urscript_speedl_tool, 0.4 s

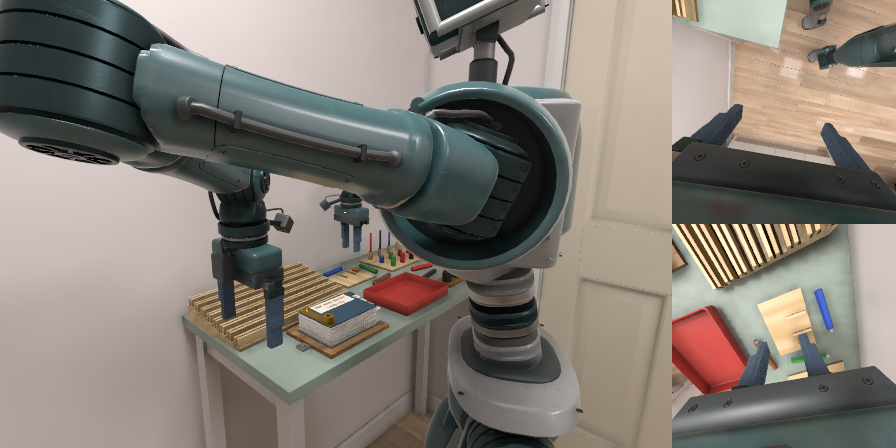R 43 339 1162, 0 100 1, -61 0 79, 42. L -128 271 534, 0 100 0, 70 0 -71, 110. Base. Camera 452, 0 23 97, 100 1 0

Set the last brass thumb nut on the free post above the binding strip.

speedl(in_tool([-0.104, 0.064, 0.124, 0.00, 0.01, -0.10]), a=5) # right
rq_move(158) # right
speedl(in_tool([0.000, 0.000, 0.000, 0.00, 0.00, 0.00]), a=5) # left
rq_move(0) # left
set_base([0.000, 0.000, 0.000])
